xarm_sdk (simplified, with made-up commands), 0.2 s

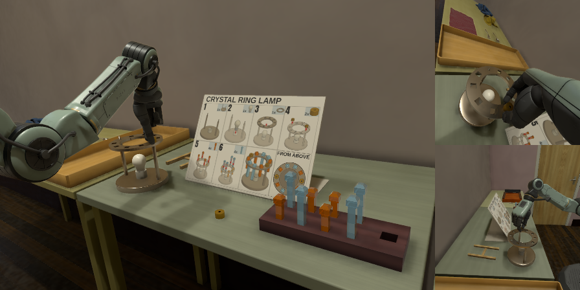R 676 337 158, -1 0 -100, 48 88 0, 10, tips 10 34 148, 23 73 149, 9 54 84, -13 50 75. Base. Camera 297 -530 397, 56 77 -29, 79 -61 -9
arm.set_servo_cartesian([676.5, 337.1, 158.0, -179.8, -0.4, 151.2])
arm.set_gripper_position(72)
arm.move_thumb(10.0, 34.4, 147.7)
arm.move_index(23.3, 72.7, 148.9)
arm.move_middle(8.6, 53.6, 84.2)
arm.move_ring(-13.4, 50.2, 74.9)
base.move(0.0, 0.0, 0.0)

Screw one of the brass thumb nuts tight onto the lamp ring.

arm.set_servo_cartesian([680.3, 335.4, 159.3, -180.1, 0.0, 150.1])
arm.set_gripper_position(116)
arm.move_thumb(19.5, 32.0, 147.7)
arm.move_index(21.3, 78.6, 149.1)
arm.move_middle(8.6, 53.6, 83.4)
arm.move_ring(-13.4, 50.2, 75.0)
base.move(0.1, 0.0, -0.1)
